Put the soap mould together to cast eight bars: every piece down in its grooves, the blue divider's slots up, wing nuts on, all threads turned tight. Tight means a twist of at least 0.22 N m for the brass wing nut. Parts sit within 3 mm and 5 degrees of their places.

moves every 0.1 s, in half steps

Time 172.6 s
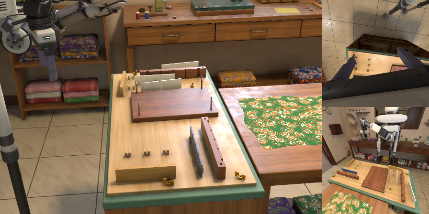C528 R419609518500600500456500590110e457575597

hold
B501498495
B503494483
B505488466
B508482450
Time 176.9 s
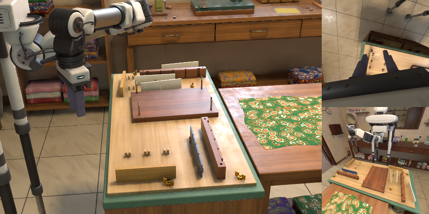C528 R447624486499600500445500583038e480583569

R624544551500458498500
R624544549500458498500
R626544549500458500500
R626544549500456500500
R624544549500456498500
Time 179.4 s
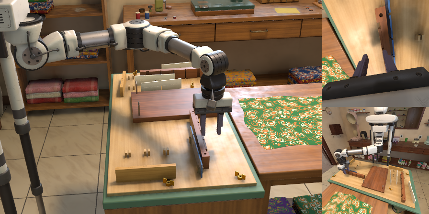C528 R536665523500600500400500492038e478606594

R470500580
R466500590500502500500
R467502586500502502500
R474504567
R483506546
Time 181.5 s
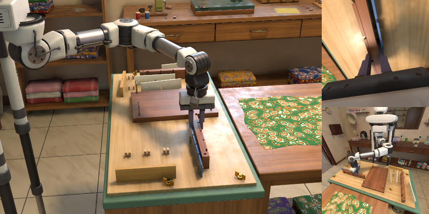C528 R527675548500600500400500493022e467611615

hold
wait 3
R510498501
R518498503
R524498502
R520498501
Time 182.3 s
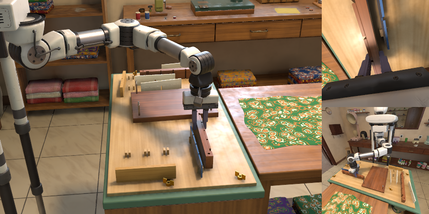C528 R530675548500600500400500493022e468611614

R514498502
R506500501500500500516
hold
hold
hold
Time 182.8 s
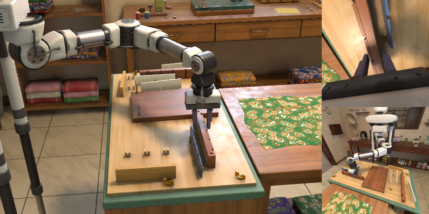C528 R532675548500600500400500493038e469611613

hold
hold
R498500498
R500500484
R503500468
R505500452
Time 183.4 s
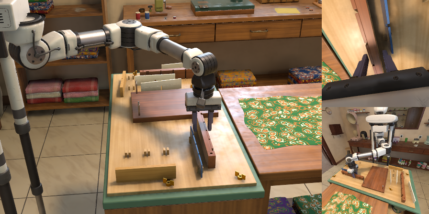C528 R532675544500600500400500493038e470611611

R504500446
R503500450
R502500462
R501500478
hold
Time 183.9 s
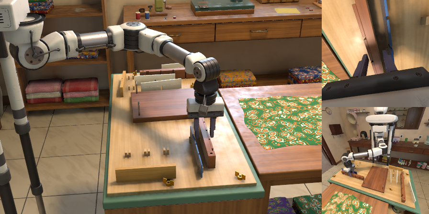C528 R532675534500600500400500493038e474611603

hold
hold
hold
R500500500500500500462
hold
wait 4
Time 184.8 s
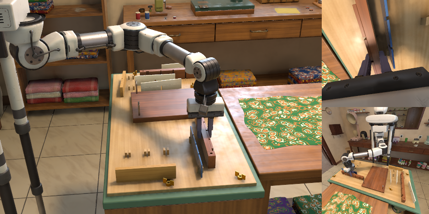C528 R533675534500600500400500493022e474611603

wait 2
R500480500
R500456500
R500422502500496500500
R495400509500490500500
R483400532500464500500
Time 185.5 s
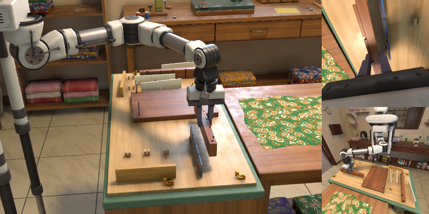C528 R532661535500600500400500490022e474604604

R469422560500436500500
R460456579500418500500
R457480583500414500500e449492573
R457496583500412500500
R457498583500410500500
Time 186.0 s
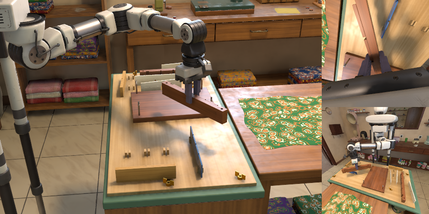C528 R523651553500600500428500431022e463598620

R457498583500410500500
R459500583500412500500
R462504577500416500500
R465508570500424502500
R472514552500444502500
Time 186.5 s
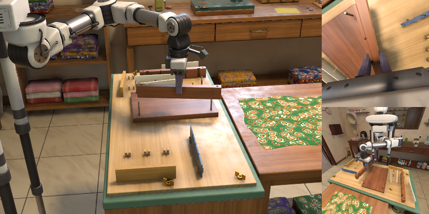C528 R513651573501600500494500400022e447596635

R483516534500464500500
R492512515502484500500
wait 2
R500498500500500500500
hold
R500502500
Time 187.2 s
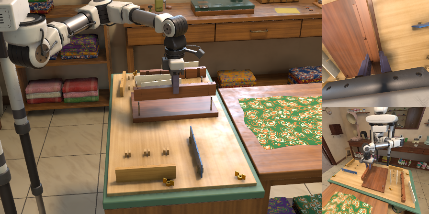C528 R511654577500600500511500401022e443596638

R502506498
R503510496
R502508498
R502508500
R500506500
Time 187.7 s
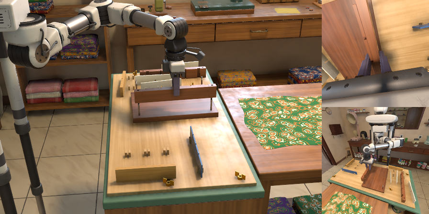C528 R511656577500600500510500401022e444598637

R500506500
R500506500
R500506500
R500504500
hold
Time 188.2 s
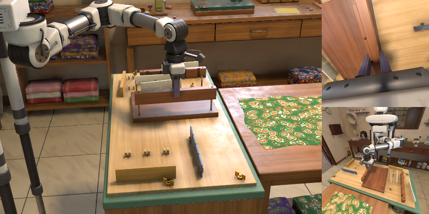C528 R511658577500600500510500401022e444598637

hold
R500514500
R500528498
R500536498
R500536498
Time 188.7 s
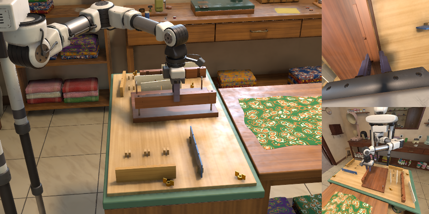C528 R511661577500600501510501401022e444600637

R498536498
R498532498
R500524498
R500516498
R500508498
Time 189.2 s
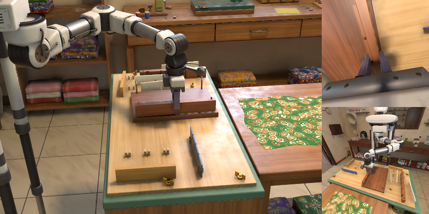C528 R511670577500600501510501401022e445604638

hold
hold
R500498500
hold
hold
hold
R500500500500500500516
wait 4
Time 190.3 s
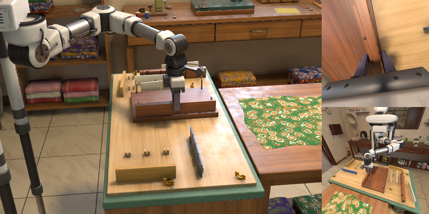C528 R511670577500600500510500401038e444604638

hold
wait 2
R500482498
R500462502
R498442526
R497436558
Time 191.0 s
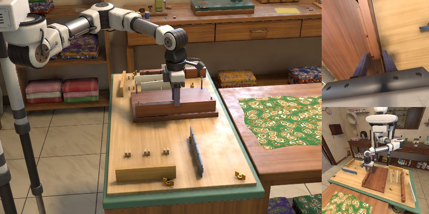C528 R511663578500600501510501401038e443601638

R500452599
R499476627
R499494643498500500500
R498498647
R498500647
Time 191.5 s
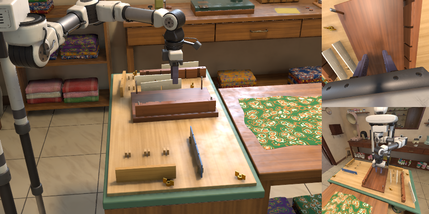C528 R511657609500600499510499401038e428598646

R498502647e457514518
R498502647
R498502647
R499502643
R498508635
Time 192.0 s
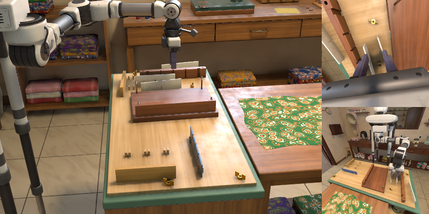C528 R510657647500600499510499401038e420601649

R500522611
R500536583
R501542547
R501540522
R501526506
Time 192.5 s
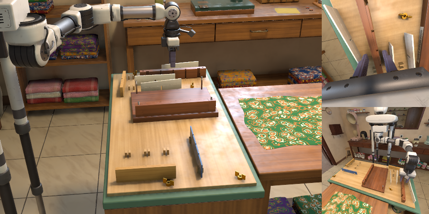C528 R510664665500600499510499401038e421605649

hold
hold
hold
hold
R502516500
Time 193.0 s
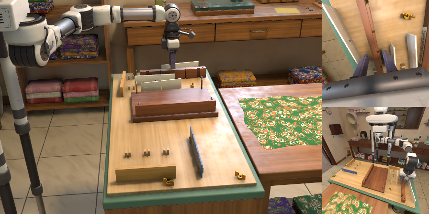C528 R510666666500600500510500401038e421606649

R502534500
R502544500
R502538500
R502524498
R500510498
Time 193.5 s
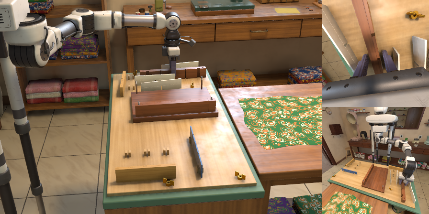C528 R511675666500600500511500401038e422610649

hold
R500498500500500500462
hold
R500500500
hold
hold
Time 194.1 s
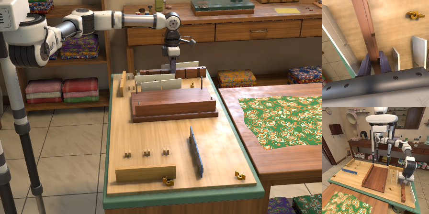C528 R511675666500600500510500401022e422610649

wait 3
R500480500
R500456500
R500420498
R498396488
R493398448
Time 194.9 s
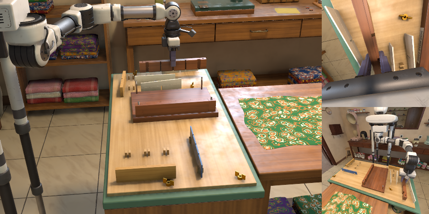C528 R511661665500600500510500401022e421603649

R488422403
R485458370
R485484358e488492502
R486502364
R487508381
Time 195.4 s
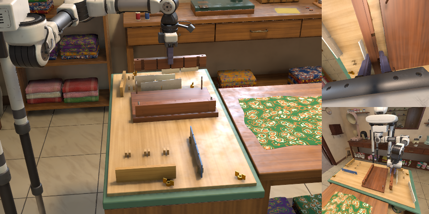C528 R507651635501600500510500401022e417597650

R490514416
R494520447
R498516475
hold
hold
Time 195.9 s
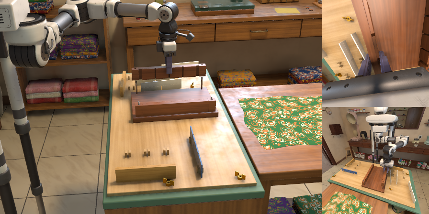C528 R506654622500600500510500401022e419597649

hold
R500502500
R502506500
R502508500500498500500
R500508500
R500506500
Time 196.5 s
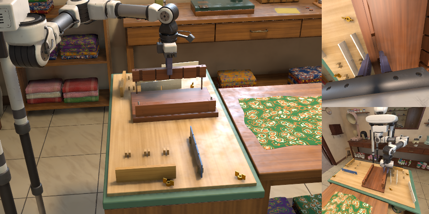C528 R506655622500600500511500401022e419598649

R500506500
R500506500
R498508500
R498506500
hold
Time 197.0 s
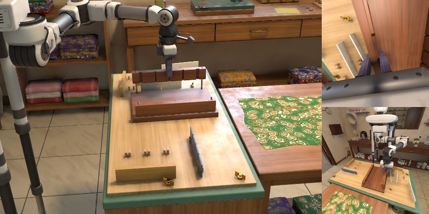C528 R506657622500600500511500401022e419599649

hold
hold
R500512500
R500526502
R502536502
R502538500
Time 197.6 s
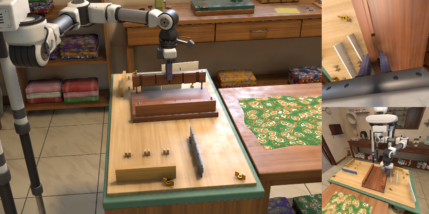C528 R506661623500600500511500401022e419601650

R500536500
R500532500
R500524500
R500516500
hold
